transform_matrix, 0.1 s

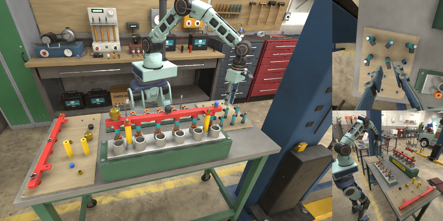R 568 209 115, 0 0 -100, 18 -98 0, 31. Base. Camera 1110 -516 567, -73 43 -54, 49 87 3
matrix: 0.984 0.179 0.000 0.568 0.179 -0.984 -0.004 0.209 -0.001 0.004 -1.000 0.115; gripper: 0.031
base: 0.000 0.000 0.000

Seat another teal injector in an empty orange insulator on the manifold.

matrix: 0.984 0.179 0.000 0.569 0.179 -0.984 -0.003 0.209 -0.001 0.003 -1.000 0.109
